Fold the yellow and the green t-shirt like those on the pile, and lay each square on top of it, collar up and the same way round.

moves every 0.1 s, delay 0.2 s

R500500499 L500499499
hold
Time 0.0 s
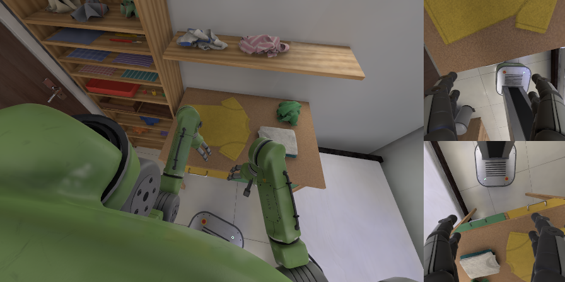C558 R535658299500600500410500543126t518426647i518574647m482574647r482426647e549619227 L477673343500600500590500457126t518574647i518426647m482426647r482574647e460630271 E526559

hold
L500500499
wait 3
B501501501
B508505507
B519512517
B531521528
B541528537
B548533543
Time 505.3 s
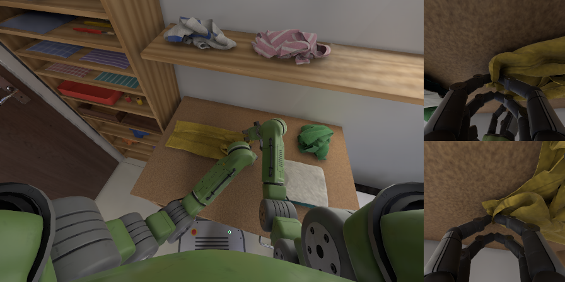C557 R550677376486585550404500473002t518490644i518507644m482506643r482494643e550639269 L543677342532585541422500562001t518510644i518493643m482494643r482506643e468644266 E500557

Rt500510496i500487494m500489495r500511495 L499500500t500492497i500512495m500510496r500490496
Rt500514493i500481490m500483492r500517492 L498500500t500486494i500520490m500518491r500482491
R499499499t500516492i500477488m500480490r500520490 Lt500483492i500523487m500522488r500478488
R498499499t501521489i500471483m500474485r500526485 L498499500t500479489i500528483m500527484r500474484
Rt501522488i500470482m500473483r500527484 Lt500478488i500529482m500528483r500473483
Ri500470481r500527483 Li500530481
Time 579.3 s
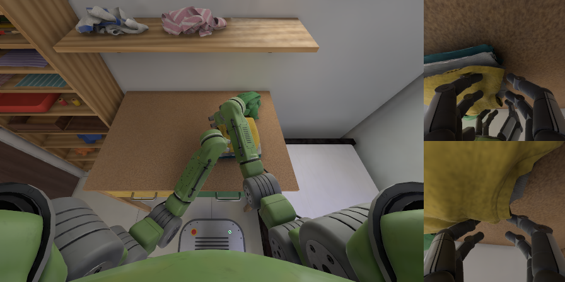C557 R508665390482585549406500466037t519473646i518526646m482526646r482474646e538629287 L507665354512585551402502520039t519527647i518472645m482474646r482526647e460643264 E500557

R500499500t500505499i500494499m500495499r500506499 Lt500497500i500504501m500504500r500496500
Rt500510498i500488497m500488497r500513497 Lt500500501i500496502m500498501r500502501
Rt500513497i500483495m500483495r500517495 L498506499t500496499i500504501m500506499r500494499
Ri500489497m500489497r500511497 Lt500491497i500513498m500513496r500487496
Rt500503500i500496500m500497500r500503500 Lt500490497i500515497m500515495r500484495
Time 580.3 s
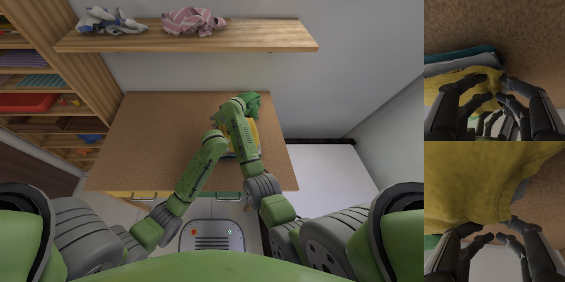C557 R508665390482585549406500466014t519484645i518514645m482513645r482487645e538629287 L508666354511585551402501520019t519515644i518480644m482489643r482510644e460643264 E500557

Rm500504501 Lt500500501i500503501m500499501r500501501
Rt500502500i500497500m500498500r500503500 Lm500498502
R500499499t500506498i500490497m500491497r500510497 Lm500497502r500503502
Rt500501500i500499500m500499500r500502500 L498506499t500501501i500501502
Rt500504499i500494498m500494498r500507498 Li500500502m500498501r500503501
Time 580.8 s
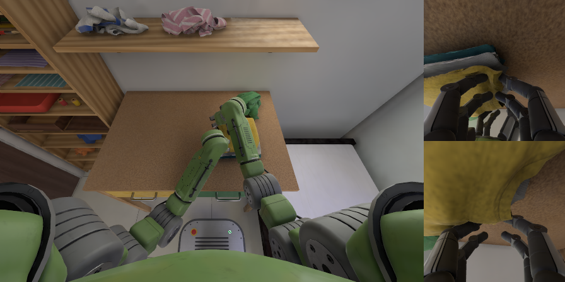C557 R509665390482585549406500466022t519481646i518519646m482519646r482482647e538629287 L508666354511585551402501520016t519513645i518481644m482490644r482510644e460643264 E500557

Rt500500502i500501502m500501502r500498502 Lt500500501i500502501m500501500r500499500
R500500500t500501500i500498500m500497500r500503499 Lt500496499i500507499m500506498r500494498
Rt500508497i500488496m500488496r500512495 L499506500t500494498i500508499m500508497r500492497
Rt500513494i500482492m500482492r500519492 Lt500495498m500505498r500494498
Ri500484493m500485493 Lt500496499i500508499m500504499r500496499
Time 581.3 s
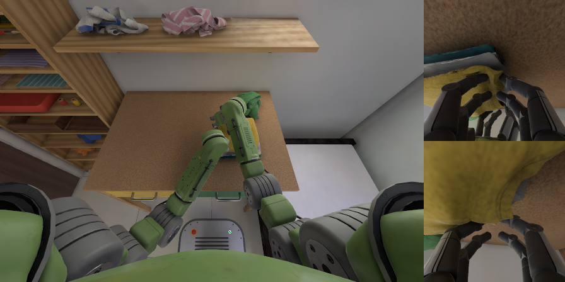C557 R509665390482585549406500466013t519484646i518514646m482513646r482487645e539629287 L508666354511585551402501520014t519513645i518483644m482491644r482509644e460643264 E500557

Rt500510496i500486494m500487494r500513494 L498505499t500492497i500513497m500510496r500490496
R500500500t500513495i500483492m500484492r500515492 Lt500488495i500518494m500516493r500484493
Rt500519491i500474486m500475486r500524486 L498505499t500485493i500524490m500522488r500478488
R501499499t500520490i500473484m500474485r500525485 L499505499t500484492i500523489m500523487r500477487
Rt500521489i500472483m500474484r500526484 Lt500483492i500524489m500524486r500476486
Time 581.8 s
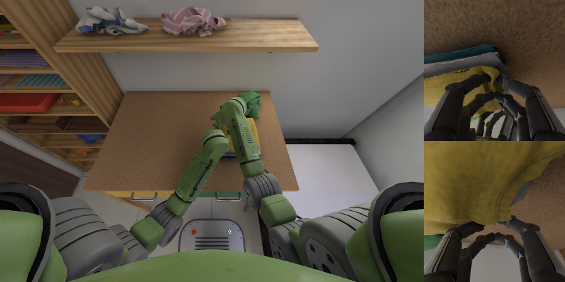C557 R509665390482585549406500466002t519490645i518508644m482506643r482496642e539628286 L508666354511585551402501520002t518507644i518490643m482495644r482505644e460643264 E500557

Ri500472483m500473484 L500505498t500482491i500525488m500525485r500475485
Rm500473483 Lt500482490i500526487m500526484r500474484
Rr500526483 L500505499t500480489i500527485m500527483r500473483
Rt500521488 Lt500479488i500528484m500528482r500472482
hold
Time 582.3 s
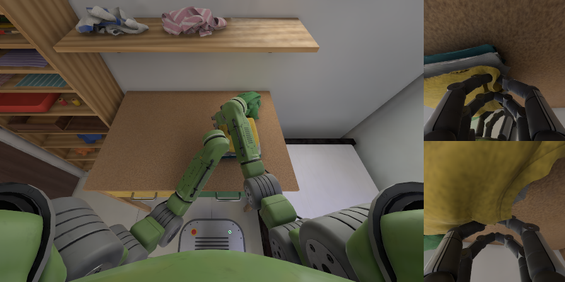C557 R509665390482585549406500466001t518490645i518507644m482506643r482496643e539629286 L509666354510585551402500520001t518507645i518491643m482495643r482505643e461643264 E500557

hold
hold
R501500500
hold
hold
R500500500
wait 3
R502490499501498501500 L501494498501502500500
R503479499501496501500 L503482498502504500500
R504473498502495501500 L506474498502505499500
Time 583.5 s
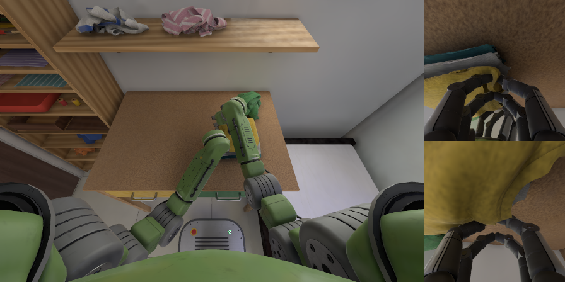C557 R510664390482585549406500465001t518490645i518507644m482506643r482496643e539628286 L509666354510585551402500520001t518508645i518491643m482495643r482505643e461643264 E500557

R505473497502495501500 L506472497502505499500t501485492i500520490m500521488r500479488
R505474497502495501500 L506473497502505499500t501491496i500511496m500513494r500487494
R506475498502495501500 L507473497503504500500t500492497i500510497m500511496r500489496
R507476498502495501500 L508473498503504500500r500489495
R507476498502495501500 L509475498502505499500m500512494r500488494
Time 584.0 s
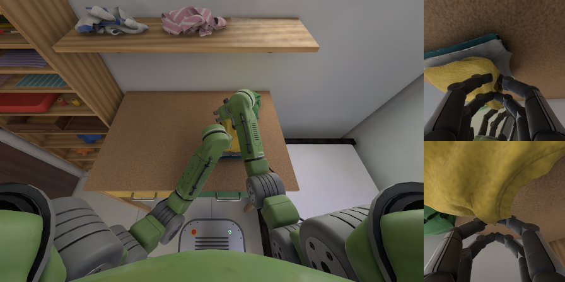C557 R512651389476583550410500457001t519490645i518508644m482506643r482496643e541625287 L511653352516583553404500528001t518508645i518491643m482494644r482505644e463640266 E500557

R508476498502495501500i500471482 L509476498502505499500t500491496i500511496m500513494r500487494
R509477497503495502500 L510476497503505498500t500490496
R512477497504495502500 L513476496504505498500
R516479497504495503500 L516477496504505498500i500512495
R518479497504495503500 L518478497504505498500m500514494r500486494
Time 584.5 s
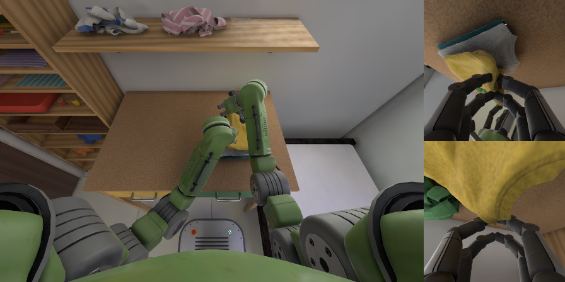C557 R516639388469580552414500449001t519490644i518508644m482506643r482496643e544623287 L517640351522580556407501537001t518508646i518491644m482494645r482505645e466637269 E500557

R520480497504495503500 L519479498504506498500
R520479497503495503500 L520478498505506497500
R520480497503495503500 L520478497505505497500t500490495r500486493
R519479498504495502500 L518479497505505497500i500513495
R518479498504495502500 L517479497504505498500e511496507
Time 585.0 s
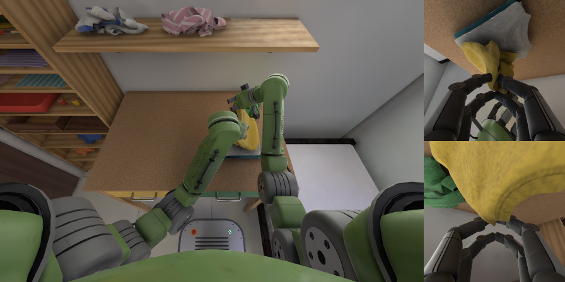C557 R526628387460574554419499441001t519490644i518508644m482506643r482496643e550621287 L527628351531574559411501546001t518508646i518491644m482494645r482505645e471634272 E500557

R515478498504494503500 L514478497504505498500e511495507
R512479498504494503500 L511477498504506497500e508495506
R508478498504495503500 L507477498505506497500t500489495e505495506
R504477499504495503500 L503477498505505497500
R501476498503495503500 L499475498504505497500
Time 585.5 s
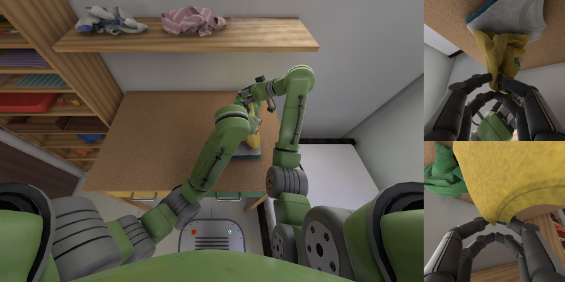C557 R534617387451568555425500434001t519490644i518508644m482506643r482496643e555617289 L535616350540568561416501554001t518508646i518491645m482494645r482505645e475632275 E500557

R499477498503496503500 L497476499504505497500
R498484499 L497485499
R498494499i500471482 L498494499
hold
hold
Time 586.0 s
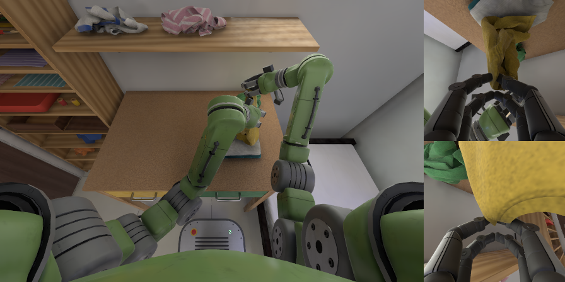C557 R535606387445563555429500429001t519490644i518508644m482506643r482496643e557613292 L535606350547563562420500560001t518508646i518491645m482494645r482505645e476629277 E500557

hold
hold
R498499498
L498499498
hold
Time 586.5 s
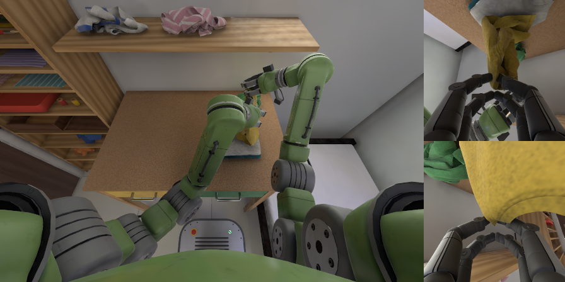C557 R534606387445563555429500429001t519490644i518508644m482506643r482496643e557613292 L535606350547563562420500560001t518508646i518491645m482494645r482505645e476629277 E500557

hold
hold
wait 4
R497488498502498502500 L497489498502502499500
R495478498503497503500 L494478498503504497500
R493472497504497503500 L492473498504505496500
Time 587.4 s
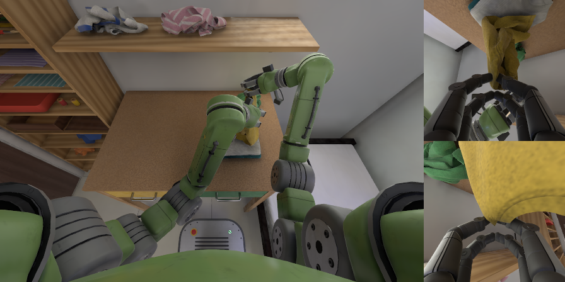C557 R534603386443561555431500428001t519490644i518508644m482506643r482496643e557613292 L535603349549561562421500561001t518508646i518490645m482494645r482505645e475629277 E500557

R492471497504496504500 L490472497504505497500
R492472497503496504500 L490472497504505497500
R492473497503496504500 L490473498504505497500
R492473497504496504500 L490474498504505497500m500515493
R491474497504496504500 L489474497504505496500r500485493
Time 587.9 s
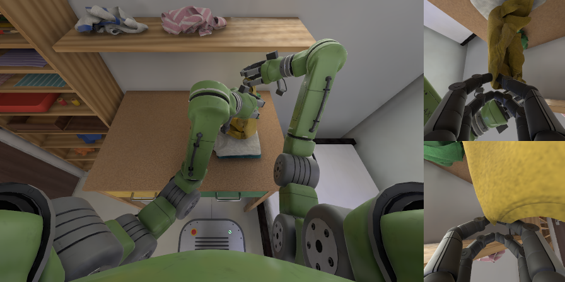C557 R530589385435554554436499424001t519491644i518508644m482506643r482496643e558607295 L531589349558554562427500568001t518508646i518490645m482494645r482505645e474625282 E500557

R491474497503497503500 L489474497503504496500
R490475497503498503500 L489475498503503497500
R489475497 L488475498502503498500e498488513
R489476497502499502500 L488475498502503498500
R489476498502499503500 L487476498502502498500
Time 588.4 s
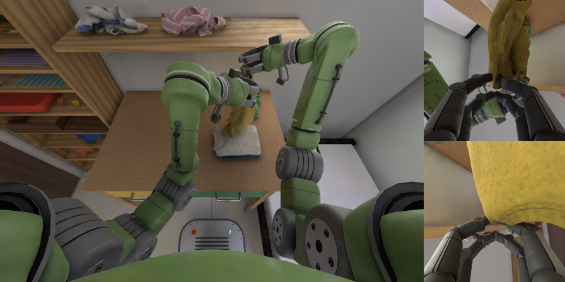C557 R526577385431548554439500421001t519491644i518508644m482506643r482496643e558602298 L526577348564548560431500573001t518508646i518490645m482495645r482505645e472619287 E500557

R488476498502499503500 L486476498502502497500
R486475498502499502500 L485476498502502497500
R485476497502499502500 L485477498502502498500
R485477498502499503500 L484477498502502498500
R485477498502499503500 L483477498502502498500
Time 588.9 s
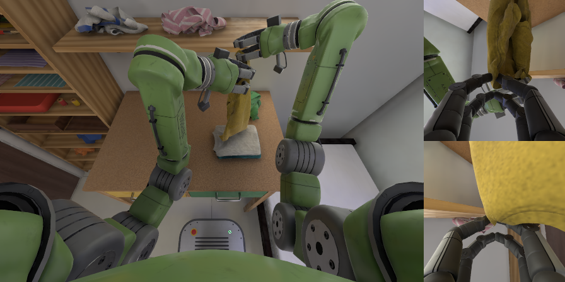C557 R519565384428543554440500420001t519491644i518508644m482506643r482496643e556597301 L519565348568543559434500575001t518507646i518490645m482495645r482505645e468612291 E500557

R484477498503499502500 L483477498502502497500
R483477498503499502500 L482478498503502497500
R482478498502499503500 L482478499503502497500
R484480498502499503500 L483479499502502498500
R490487499 L489487498
